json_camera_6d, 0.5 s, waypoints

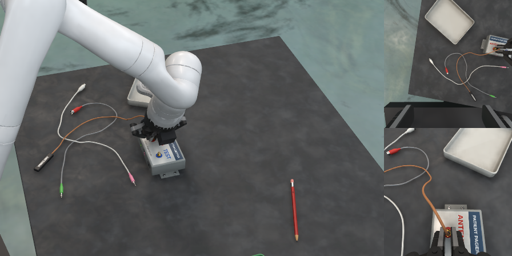R -87 13 1462, -22 33 92, 94 -19 29, 7. L -257 -289 1384, -4 74 67, 51 59 -63, 85. Camera 1903, 4 -74 -67
{"right": {"position": [-0.087, 0.013, 1.462], "rotation": [-0.271, -0.925, 0.265, 0.938, -0.192, 0.288], "gripper": 0.007}, "left": {"position": [-0.257, -0.289, 1.384], "rotation": [0.861, -0.318, 0.397, 0.507, 0.591, -0.627], "gripper": 0.085}}

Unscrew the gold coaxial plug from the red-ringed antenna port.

{"right": {"position": [-0.082, 0.011, 1.465], "rotation": [-0.656, -0.753, 0.048, 0.623, -0.505, 0.598], "gripper": 0.000}, "left": {"position": [-0.257, -0.289, 1.384], "rotation": [0.861, -0.317, 0.398, 0.507, 0.591, -0.627], "gripper": 0.085}}
